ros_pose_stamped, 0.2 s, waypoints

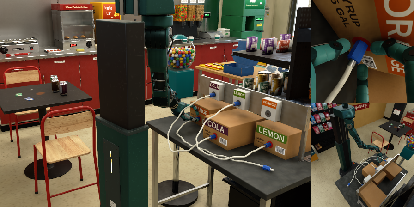R 562 184 57, 73 -50 -47, -4 -71 70, 37, tips 0 -28 152, 19 11 150, -25 15 152. Base. Camera -854 -1047 739, 63 71 -31, 75 -66 0
pose: {position: {x: 0.5621, y: 0.1839, z: 0.0570}, orientation: {x: 0.846, y: 0.133, z: 0.374, w: 0.356}}
gripper: {position: 0.0366}
thumb: {thumb_x: 0.0000, thumb_y: -0.0284, thumb_z: 0.1522}
index: {index_x: 0.0192, index_y: 0.0111, index_z: 0.1500}
middle: {middle_x: -0.0254, middle_y: 0.0146, middle_z: 0.1520}
base: {forward: 0.0000, left: 0.0000, turn_left: 0.000}

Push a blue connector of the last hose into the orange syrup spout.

pose: {position: {x: 0.5513, y: 0.2026, z: 0.0789}, orientation: {x: 0.846, y: 0.133, z: 0.375, w: 0.356}}
gripper: {position: 0.0570}
thumb: {thumb_x: 0.0000, thumb_y: -0.0363, thumb_z: 0.1525}
index: {index_x: 0.0342, index_y: 0.0201, index_z: 0.1530}
middle: {middle_x: -0.0310, middle_y: 0.0179, middle_z: 0.1520}
base: {forward: -0.0001, left: 0.0000, turn_left: 0.000}
